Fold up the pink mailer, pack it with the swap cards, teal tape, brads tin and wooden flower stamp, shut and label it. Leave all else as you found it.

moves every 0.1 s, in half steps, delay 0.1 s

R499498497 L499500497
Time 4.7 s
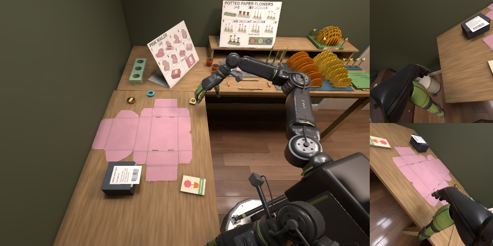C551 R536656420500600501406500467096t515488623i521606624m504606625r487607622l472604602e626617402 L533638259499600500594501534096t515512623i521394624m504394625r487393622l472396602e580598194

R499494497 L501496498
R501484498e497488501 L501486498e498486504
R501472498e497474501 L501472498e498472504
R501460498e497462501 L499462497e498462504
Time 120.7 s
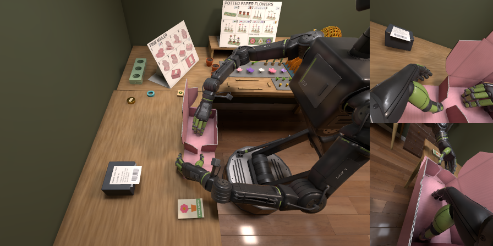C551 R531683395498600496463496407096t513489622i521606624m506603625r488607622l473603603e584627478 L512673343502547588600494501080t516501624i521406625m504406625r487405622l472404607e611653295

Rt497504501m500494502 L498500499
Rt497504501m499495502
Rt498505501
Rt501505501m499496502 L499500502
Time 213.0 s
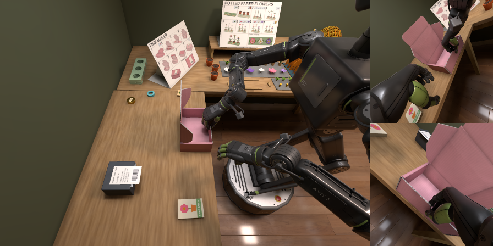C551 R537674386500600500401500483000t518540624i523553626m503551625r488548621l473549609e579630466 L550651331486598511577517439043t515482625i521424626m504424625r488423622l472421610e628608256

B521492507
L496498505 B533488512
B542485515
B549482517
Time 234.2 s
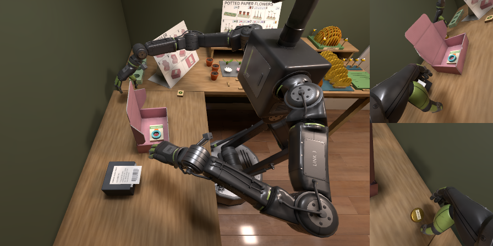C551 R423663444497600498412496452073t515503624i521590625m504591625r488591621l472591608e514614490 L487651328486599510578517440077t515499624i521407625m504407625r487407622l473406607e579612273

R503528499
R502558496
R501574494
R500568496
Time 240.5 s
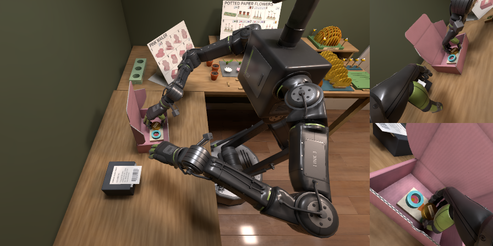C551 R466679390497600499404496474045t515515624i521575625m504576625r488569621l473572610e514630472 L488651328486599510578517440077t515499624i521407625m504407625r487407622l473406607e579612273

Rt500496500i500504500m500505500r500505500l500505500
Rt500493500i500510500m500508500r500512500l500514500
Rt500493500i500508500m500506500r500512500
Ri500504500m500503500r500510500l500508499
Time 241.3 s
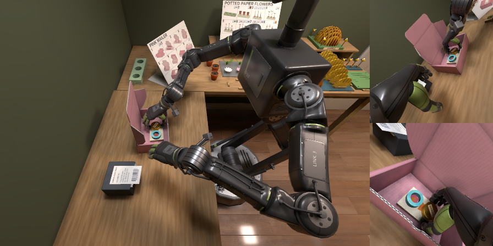C551 R466678390497600499404497474062t515508624i521584626m504584625r488585622l472587609e514630472 L487651328486599510578517440077t515499624i521407625m504407625r487407622l473406607e579612273

R510408511
R513404534500506500500
R519420572500512500500e500462555
R527452603500520500500e517474580
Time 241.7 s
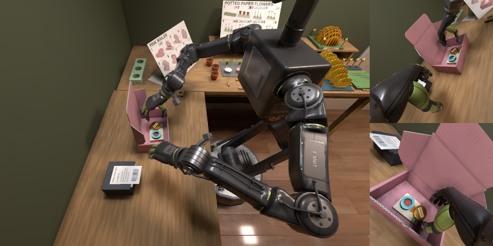C551 R468661393496600499403496476059t515510624i521584626m504584625r488585622l472587609e512623475 L488651328486599511578517440077t515499624i521407625m504407625r487407622l473406607e579612273

R540484618500524500500e534490591
R553508624501526498500
R558514622501526498500
R562514619501526498500
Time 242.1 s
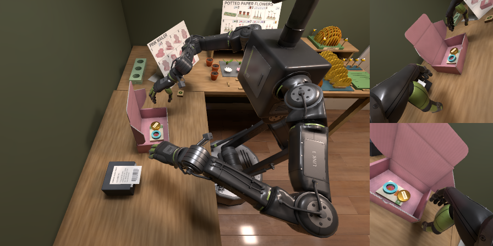C551 R476656417495600499400495492059t515510624i521584626m504584625r488585622l472587609e518620494 L488651328487599511578517440077t515499624i521407625m504407625r487407622l473406607e579612273

R563516619501528498500
R563518619500522496500
R564520618501512494500
R558516606499502488500
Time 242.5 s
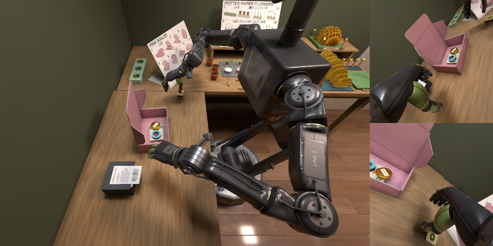C551 R491660445497600500401497511059t515510624i521584626m504584625r488585622l472587609e541615520 L488651328486599510578517440077t515499624i521407625m504407625r487407622l473406607e579612273

R548512589496498483500
R531506559496498483500
R515502526
hold
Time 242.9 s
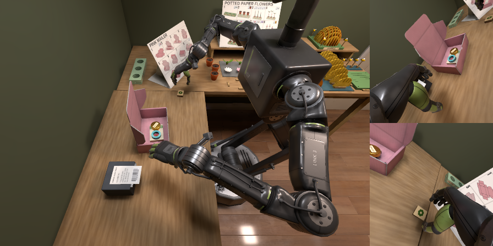C551 R499662461506600499401506510059t515510624i521584626m504584625r488585622l472587609e554605529 L488650329486599510578517440077t515499624i521407625m504407625r487407622l473406607e579612273

hold
hold
hold
R498530499501502507500
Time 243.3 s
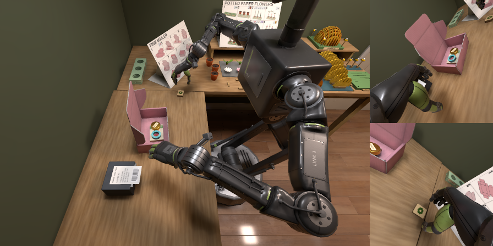C551 R500662462507600499401508510059t515510624i521584626m504584625r488585622l472587609e554604529 L487651328487599510578517440077t515499624i521407625m504407625r487407622l473406607e579612273

R494560499503502514500
R496572498502502516500e495528491
R496570498503502514500
R498562499
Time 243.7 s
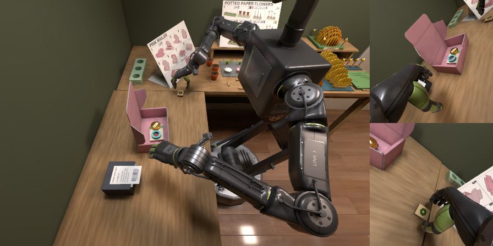C551 R498675461498600500401499511059t515510624i521584626m504584625r488585622l472587609e553610528 L487650328486599510578517440077t515499624i521407625m504407625r487407622l473406607e579612273

R500550500
R502528501
hold
Rt500507500i500495500m500494500r500494500l500493500
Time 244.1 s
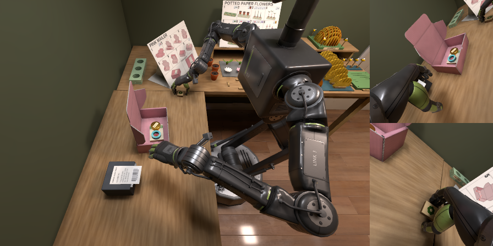C551 R497683461497600501401496511060t515509624i521584626m504584625r488585622l472587609e553614526 L487651328486599510578517440077t515499624i521407625m504407625r487407622l473406607e579612273

Rt500512500i500489500m500488500r500488500l500487500
Rt500512500i500489500m500488500r500488500l500488500
Rt500511500i500488500m500488500r500488500l500488500
Rt501510500i500487500m500488500r500488500l500490500
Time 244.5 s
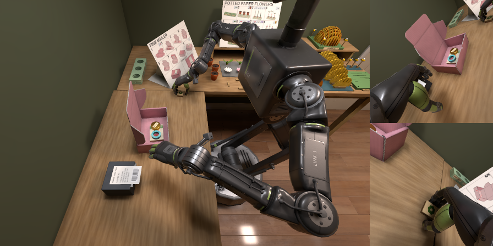C551 R498683461497600500401497511043t514516624i521575626m504574625r488574622l472575609e553614526 L488651328486599510578517440077t515499624i521407625m504407625r487407622l473406607e579612273

Rt501511500i500493500m500495500r500495500l500495500
Rt501502499i500498499m500500499r500495500l500496500
Rt501508498i500497498m500500499r500499499
Rt501514497i500493498m500498499r500498499
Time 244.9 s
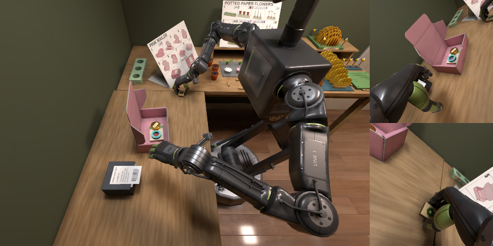C551 R498683461497600500401497511035t515517625i521568626m504568625r488565622l472565609e553614526 L488651328486599510578517440077t515499624i521407625m504407625r487407622l473406607e579612273

Rt501517497m500497499
Rt501517497i500492498m500496499r500499500l500499500
Ri500491498
R500498500m500496499
R500480500
R500456500r500498499
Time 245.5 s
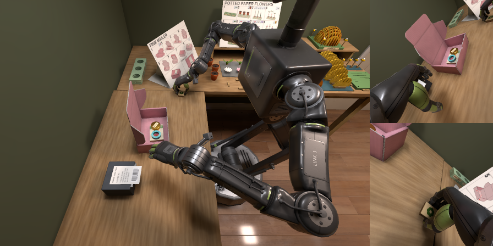C551 R498683461497600501401497512033t515519624i521567626m504567625r488566622l472563609e553614526 L488651328486599510578517440077t515499624i521407625m504407625r487407622l473406607e579612273

R499430502
R502420501
R504446500
R503480499
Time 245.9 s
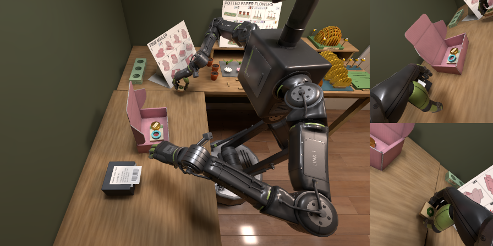C551 R497669461496600501401496512033t515519624i521567626m504567625r487566621l472563609e554608528 L487651328486599510578517440077t515499624i521407625m504407625r487407622l473406607e579612273

hold
hold
hold
hold
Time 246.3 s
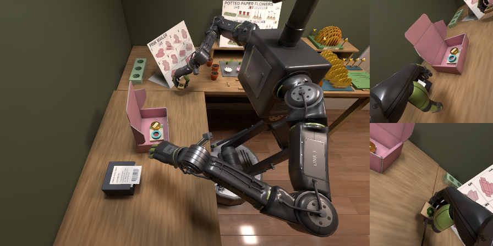C551 R497669461497600501401496512033t515519624i521567626m504567625r487566621l472563609e554608528 L487651328486599510578517440077t515499624i521407625m504407625r487407622l473406607e579612273

Rt500516498r500499500
R503500499
hold
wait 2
R484458471 L466486503525488487500t500488500i500512500m500512500r500511500l500511502
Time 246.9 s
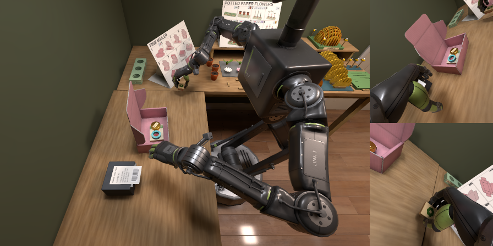C551 R498669461497600501401497512033t515519625i521567626m504567625r487566622l472563609e554608528 L487651328486599510578517440077t515499624i521407625m504407625r487407622l473406607e579612273

R467424440500498500500 L431474507550474472500e439520526
R452430411500496500500e403534438 L415472509560470463500t500489500i500511500m500512500r500511499l500513501e424522534
R443458396502494501500 L416476511560470463500t500491500m500505500l500504500e429522539
R440476388502490501500 L421480516562470464500t500497500i500505500m500505500r500505500l500504500e433524543
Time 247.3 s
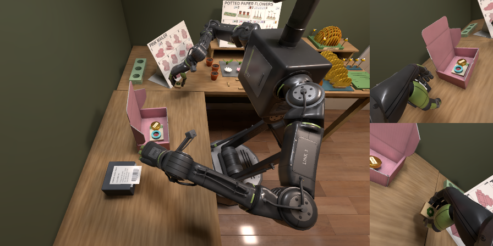C551 R492658450497600500401497511033t515519625i521567626m504567625r487566622l472563609e542612521 L476646331500593537589517457054t515488624i521419625m504419626r487418622l473418609e568615277

R443486386499486502500 L427482518561468466500t500498500i500504500m500504500r500504500
R447490387499486502500 L431486522559468465500i500501500m500501500
R449492386499486502500 L435490528556470466500t500494499i500503499m500502499
R453494383499486502500e442506394 L441494540545476472500t500498500i500502500m500501500
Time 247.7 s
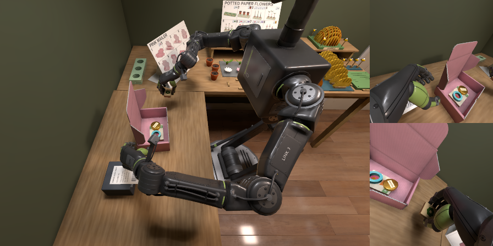C551 R479655426497600500400497502033t515519625i521567626m504567625r487566622l472563609e522620500 L460642336509565576599504484045t515484625i521424626m504424626r487423621l473422609e554620287

R459498379499484502500e450498395 L449496546533482480500t500495500i500504500m500502500
R470498378499484502500t499516497i499491498m500495499r501498499 L470496533517490490500t500501500i500499500m500500501
R483506379499488502500 Lm500499500
R486528398499492502500 Li500498500m500499500
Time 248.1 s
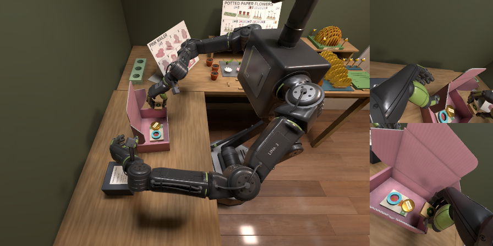C551 R469654400497600500400497491033t514519625i521567626m504567625r488566622l472563609e511620477 L449640344507541591599490496039t515480624i521427625m504425625r487424621l473422609e546623296

R485554426
R489574465
R497580492e515532491
R499564506e512524503
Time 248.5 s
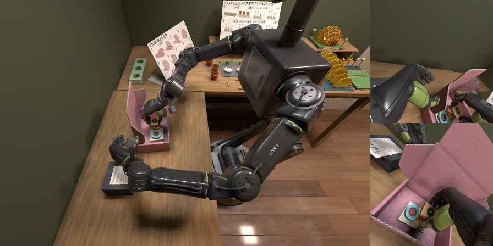C551 R466664383497600501401497487033t514519625i521567626m504567626r488567621l472563609e510625461 L449640344507541591600491497042t515482624i521424625m504424625r487424621l473422609e546623296

R501540507e507516503
R503518503t501516497m501495498r500499500
L502496501
hold
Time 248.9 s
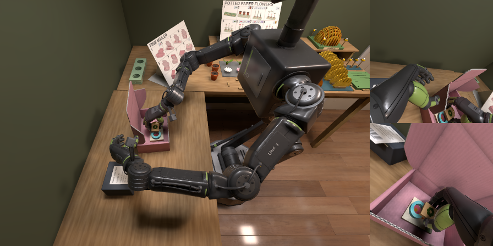C551 R466675383497600500401497487033t514519625i521567626m504567626r488567622l472563609e512628462 L449640344507542591600491497042t515482624i521424625m504424625r487424621l473422609e546624296

R501498503
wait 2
R500498504
L502496505
hold
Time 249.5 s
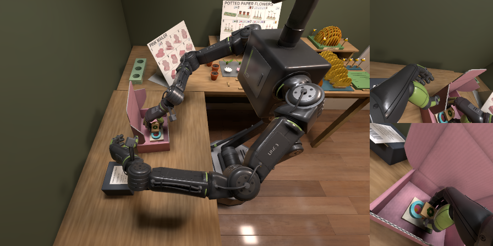C551 R466675383497600500401497487033t514519625i521567626m505567625r488567622l472563609e512629462 L449640344507542591600491497042t515482624i521424625m504424625r487424621l473422609e546623296

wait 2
Rt500508499i500495499m500497499r500499500
Rt500499500i500499500m500499500r500499500
Rt500498500i500502500m500502500r500502500l500502500
Rt500497500i500505500m500505500r500505500l500505500
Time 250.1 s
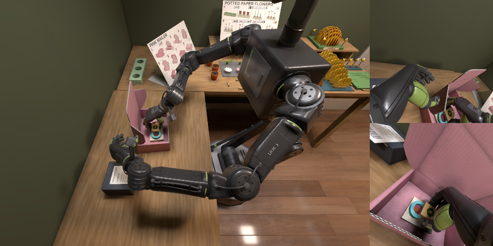C551 R466675383497600500401497487036t514517625i521568626m505567626r488567622l472563609e512629462 L449640345507542591600491497042t515482624i521424625m504424625r487424621l473422609e546623296

Rt500494500i500512500m500510500r500511500l500512500
Rt501496500i500509500l500513500
Rt501501500i500504500l500511500
Ri500500499
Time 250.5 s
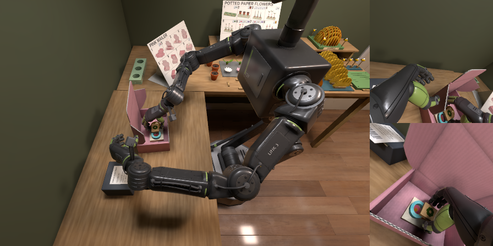C551 R466675383497600500401497487050t514512625i521578626m504577626r488577622l472576609e512629462 L449640345507542591600491497042t515482624i521424625m504424625r487424621l473422609e546623296

R503484503
R505458504
R509430508t500505499i500498500m500499499r499498500l501498500
R517408516t500509499i500496500m500497499
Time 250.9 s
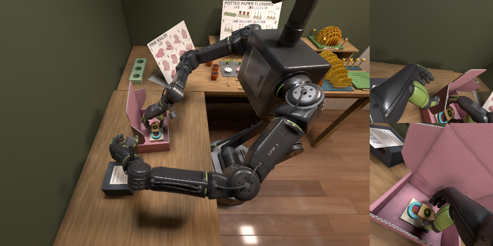C551 R467667384497600500401496488046t515516625i521577625m504577625r488578622l472580609e510626463 L449640345507542591600491497042t515482624i521424625m504424625r487424621l473422609e546623296

R524408545490500498500t500503500i500499500m500499500r500498500e495468557
R529430589472498490500t500506499i500497500m500497500e520486620
R524458624455496483500t500497500i500501500m499500500e555504668
R515478640443494480500e592508684
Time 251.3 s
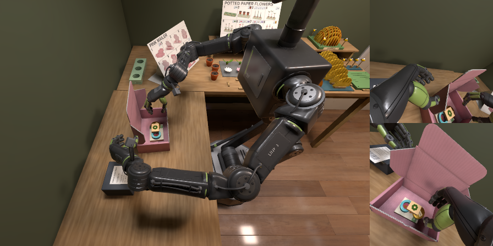C551 R472652399502598482401500486037t515523624i521574625m504575625r488576622l473578609e515623485 L449640344507542591600491497042t515482624i521424625m504424625r487424621l473422609e546623296

R497482641437494479500i500501500m500501500e612492673
R476480636435494478500e610480638
R444474613437496479500e576498575
R407472577438498482500e523522508
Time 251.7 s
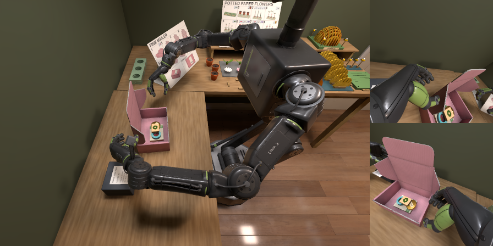C551 R469648424516582446402506480042t515519624i521575625m504575625r488576622l473578609e532621511 L449640345507542591600491497042t515482624i521424625m504424625r487424621l473422609e546623296

R391476535442496483500
R393480495445496485500
R403484468452496485500
R427488446469498491500
